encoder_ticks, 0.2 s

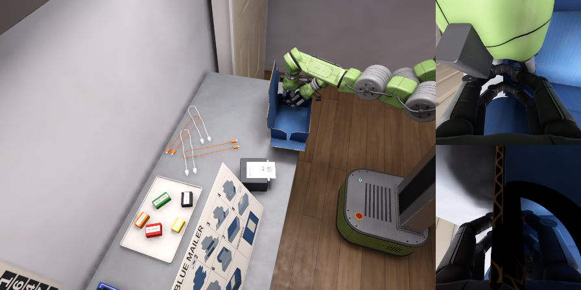R joints -12 -8 48 64 14 -70 -63, 660 -98 36, 70 6 -72, -9 100 0, 5, tips 19 -11 145, 18 10 144, -18 10 145, -18 -11 146. L joints -21 56 22 15 44 -102 -32, 664 -89 87, 4 -24 -97, -7 97 -25, 0, tips 19 -1 144, 18 -10 146, -18 -10 147, -18 1 145. Torso joints 685. Base. Camera 579 966 1036, 27 -55 -79, -94 -32 -9
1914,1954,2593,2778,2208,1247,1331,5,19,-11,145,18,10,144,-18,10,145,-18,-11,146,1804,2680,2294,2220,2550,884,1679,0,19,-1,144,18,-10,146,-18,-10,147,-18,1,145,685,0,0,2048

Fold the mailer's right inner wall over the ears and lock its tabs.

1915,1957,2593,2775,2211,1246,1331,0,19,-6,143,18,5,142,-18,-1,140,-18,2,140,1802,2694,2260,2218,2532,903,1675,0,19,-13,137,18,17,132,-18,18,132,-18,-19,132,684,0,0,2048
